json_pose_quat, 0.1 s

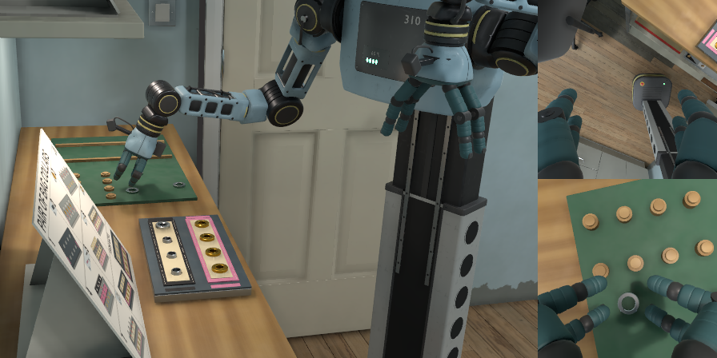R 401 -525 897, 32 -27 -91, -66 -75 -1, 38, tips 19 -27 112, 19 27 111, -19 27 111, -19 -27 112. L 431 289 1209, 0 0 -100, 0 -100 0, 112, tips 19 66 131, 19 -66 131, -19 -66 131, -19 66 131. Base. Camera 1326 814 1494, -68 -65 -34, -70 71 5
{"right": {"position": [0.401, -0.525, 0.897], "rotation": [0.072, 0.915, -0.343, 0.202], "gripper": 0.038, "thumb": [0.019, -0.027, 0.112], "index": [0.019, 0.027, 0.111], "middle": [-0.019, 0.027, 0.111], "ring": [-0.019, -0.027, 0.112]}, "left": {"position": [0.431, 0.289, 1.209], "rotation": [0.001, 1.000, 0.000, -0.001], "gripper": 0.112, "thumb": [0.019, 0.066, 0.131], "index": [0.019, -0.066, 0.131], "middle": [-0.019, -0.066, 0.131], "ring": [-0.019, 0.066, 0.131]}, "base": [0.000, 0.000, 0.000]}

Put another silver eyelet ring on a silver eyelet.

{"right": {"position": [0.401, -0.525, 0.891], "gripper": 0.035, "thumb": [0.019, -0.024, 0.110], "index": [0.019, 0.024, 0.109], "middle": [-0.019, 0.024, 0.109], "ring": [-0.019, -0.024, 0.110]}}
